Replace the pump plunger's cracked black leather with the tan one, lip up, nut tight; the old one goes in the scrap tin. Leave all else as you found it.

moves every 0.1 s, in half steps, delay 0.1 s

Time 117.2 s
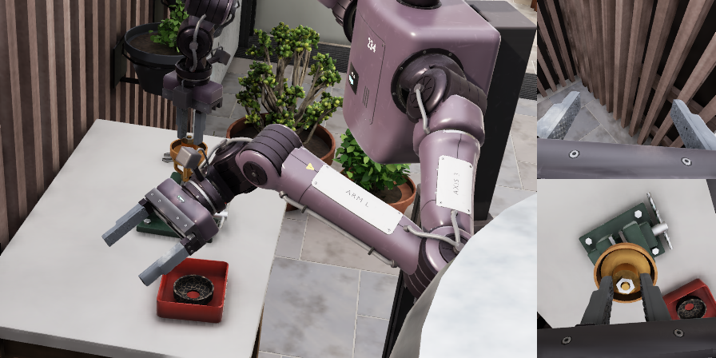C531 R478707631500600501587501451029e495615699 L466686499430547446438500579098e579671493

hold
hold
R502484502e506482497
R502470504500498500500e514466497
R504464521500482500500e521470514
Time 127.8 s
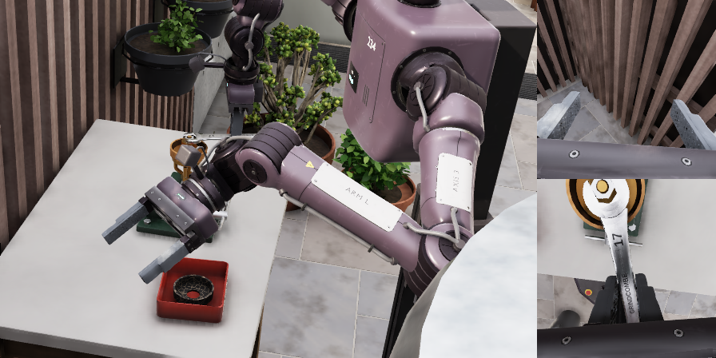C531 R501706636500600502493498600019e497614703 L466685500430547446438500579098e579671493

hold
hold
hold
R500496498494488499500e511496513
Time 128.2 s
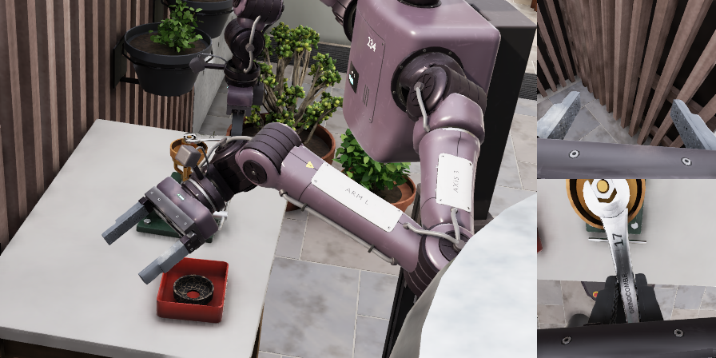C531 R501706635500600502497498600019e497614702 L466685500430547446438500579098e579671493

R499494506494476499500
R497482508498484502500
R499470508e515480510
R498466520500502500500e526470519
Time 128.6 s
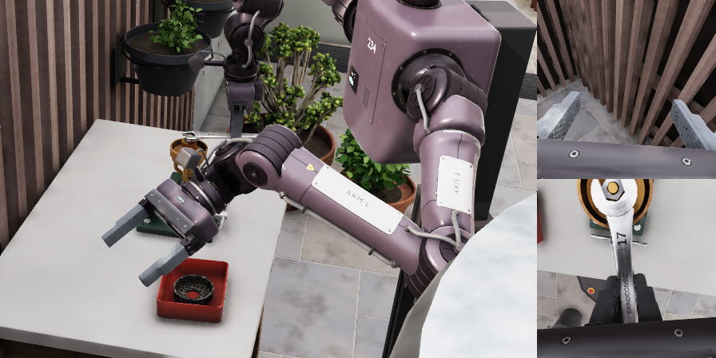C531 R500704635500600500486500599017e499613705 L466686499430547446438500579098e579671493

R492472535500508500500e530484535
R486498555500512500500e527512549
R480528570500514500500e526534557
R476546576500514500500e524546555
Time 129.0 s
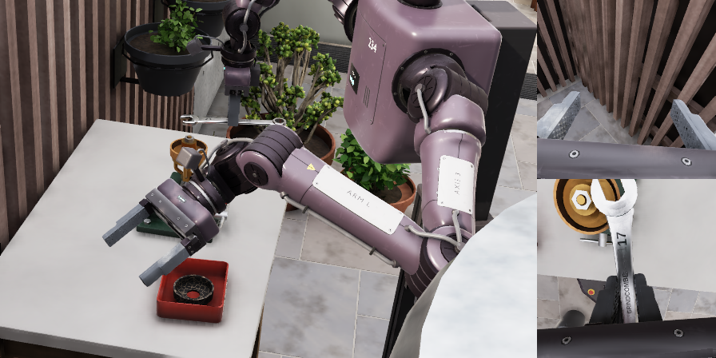C531 R498701644500600500493500600017e505610713 L467686499430547446438500579098e579671493

R476556574500516500500e525550553
R478562572500516500500
R480564570500516500500
R483568569502518502500
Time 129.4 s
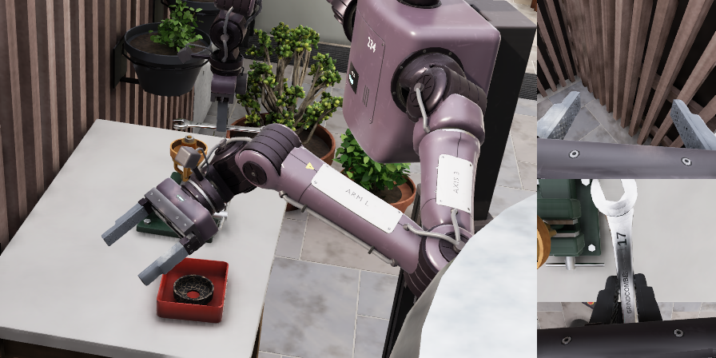C531 R492715661501600499505500600017e512621726 L466686499430547446438500579098e579671493

R481568566502516502500
R481570564500516500500e529556529
R481570562500516500500e529560527
R484572561500516502500e524548519
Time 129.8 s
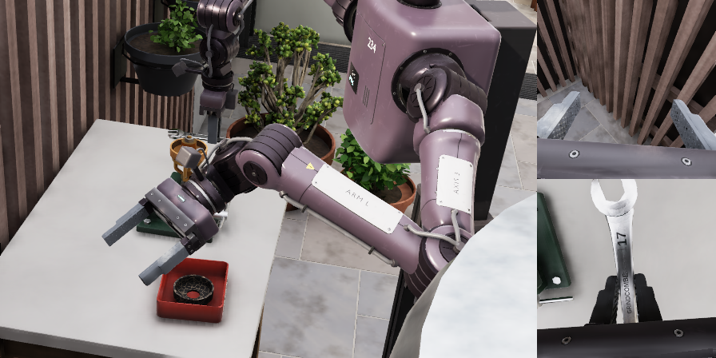C531 R487733677501600500519500598017e521637736 L466686499430547446439500579098e579671493

R484570555500516502500e517536514
R487566547500514502500e511528509
R490558539500512502500e502522502 Le496502502
R491550527500510500500e493514493
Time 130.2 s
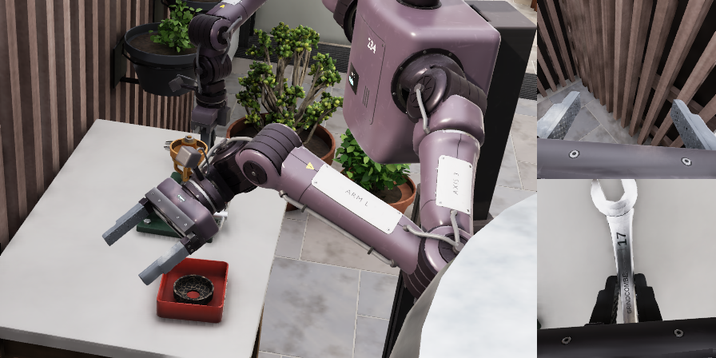C531 R484748688500600500530500595017e525643738 L466686499430547446438500579098e579672493

R496542516500508500500
R499530506
R500520500500502502521
R502510498
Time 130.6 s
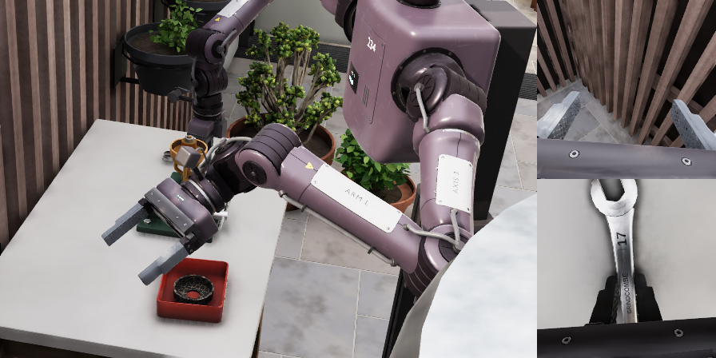C531 R483756690500600500534500594017e523645737 L466686499430547446438500579098e579671493

hold
R502502500
R502502500
hold
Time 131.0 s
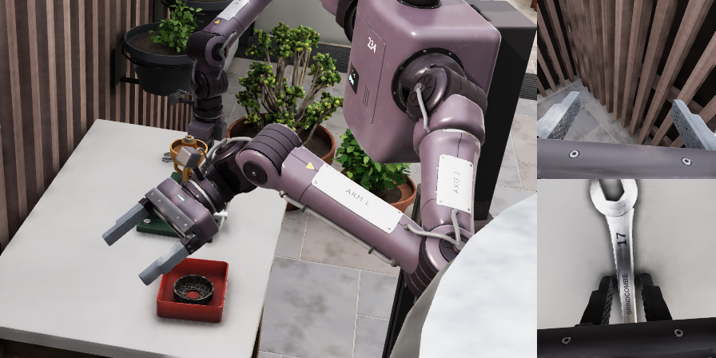C531 R483757690500600500534500594038e522645737 L466686499430547446438500579098e579671493

hold
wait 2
R502470500
R502442500500500500522
R502426498
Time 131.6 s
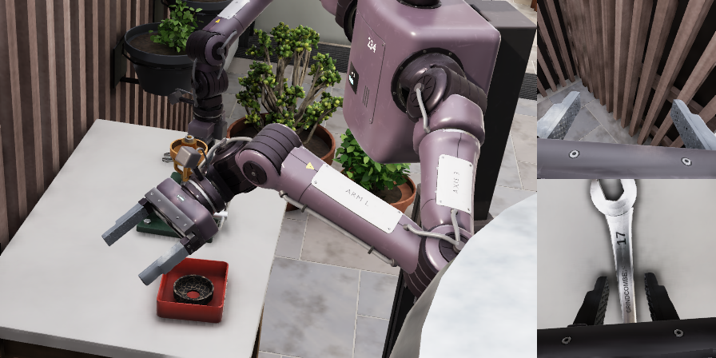C531 R483753690500600500534500594038e525644739 L466686499430547446438500579098e579671493

R504420498
R502420500
R502426500
R502438500
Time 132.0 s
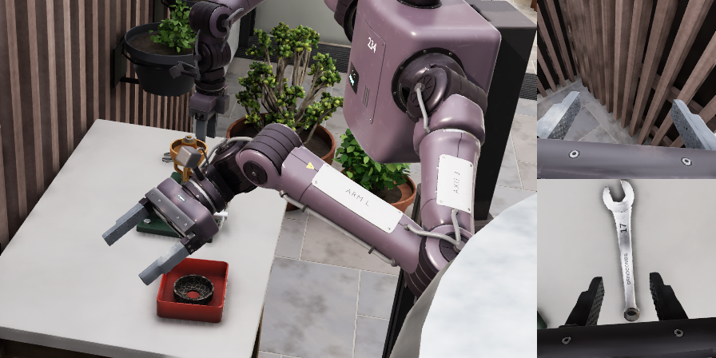C531 R483737690499600500534500594056e530643741 L466686499430547446438500579098e579671493

R502452500
R502472500
hold
hold
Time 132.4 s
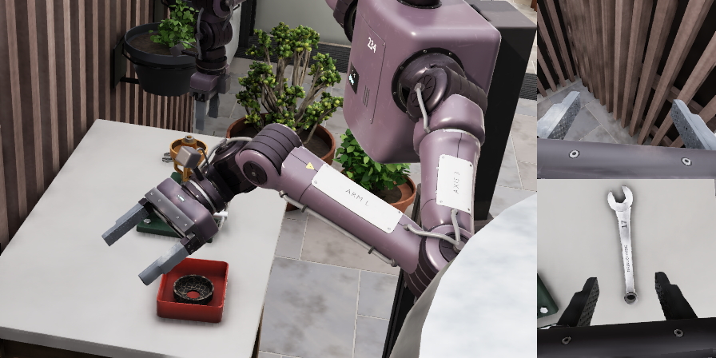C531 R483727690500600500534500594060e532642742 L466686499430547446438500579098e579671493

hold
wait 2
R502498498
hold
hold
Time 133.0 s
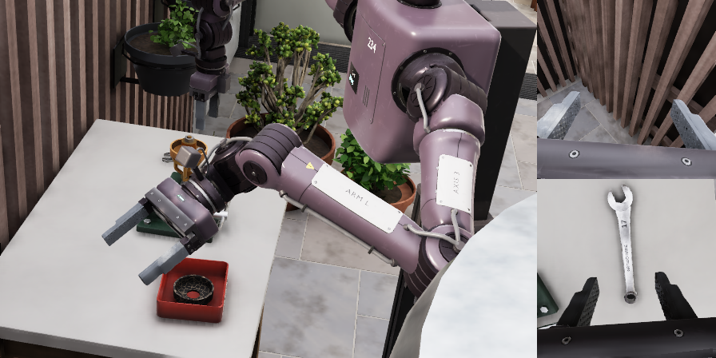C531 R483727690500600500534500594060e532642742 L466686499430547446438500579098e579671493

hold
hold
hold
hold
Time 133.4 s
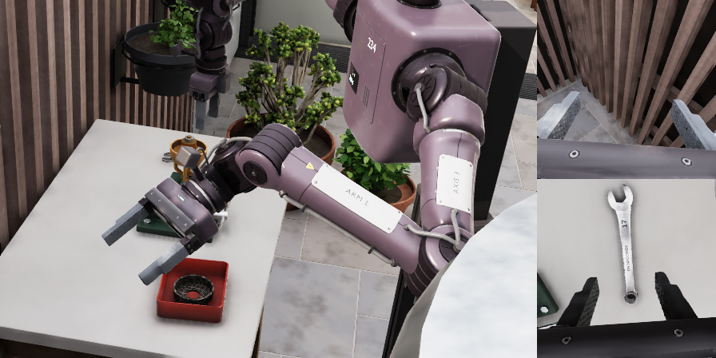C531 R483727690500600500534500594060e532642742 L466686499430547446438500579098e579671493

hold
hold
hold
hold
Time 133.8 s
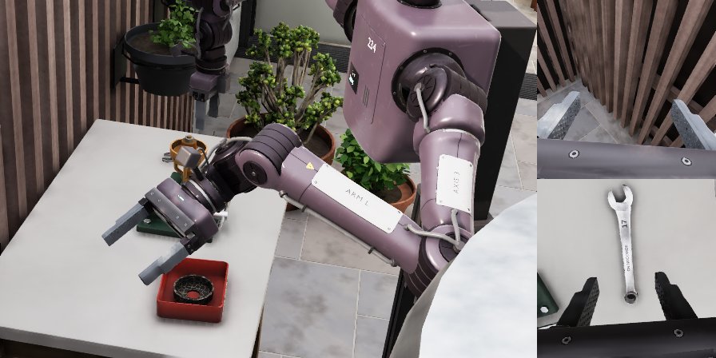C531 R483727690500600500534500594060e532642742 L466686499430547446438500579098e579671493

done
